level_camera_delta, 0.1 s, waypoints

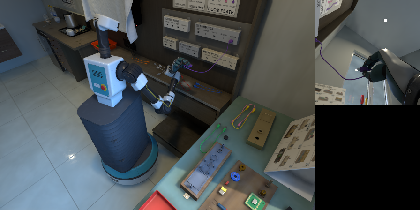R 159 597 1011, 66 -11 -75, -21 -98 -5, 4, tips 15 36 124, 24 54 125, 5 56 125, -10 43 56, -22 42 51. Base. Camera 1643, -5 68 73, 100 7 0

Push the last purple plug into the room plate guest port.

R504502507500500500496t502516494i498492497m500493497r500500500l501499501 B500499500
